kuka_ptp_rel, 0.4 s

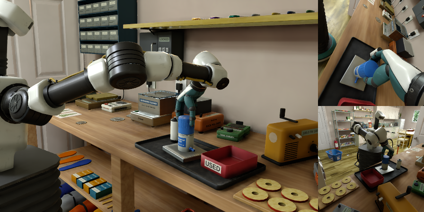R joints -14 118 68 -25 76 92, 458 -474 1030, -6 -9 -99, 47 88 -11, 50, tips 15 13 125, 24 79 125, 6 78 125, -10 40 61, -21 40 55. Torso joints 233. Base. Camera -410 -965 1307, 80 56 -22, 58 -82 1

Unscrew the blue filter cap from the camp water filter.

PTP_REL {A1 -16.92, A2 11.71, A3 -14.86, A4 6.63, A5 22.91, A6 -47.12}
GRIP(36.6)
SET_thumb({thumb_x -2.8, thumb_y -26.4, thumb_z 8.2})
SET_index({index_x 1.0, index_y 13.9, index_z 3.6})
SET_middle({middle_x 0.1, middle_y 12.3, middle_z 4.7})
SET_ring({ring_x 0.1, ring_y 0.9, ring_z -3.9})
SET_little({little_x -0.3, little_y -0.2, little_z -2.4})
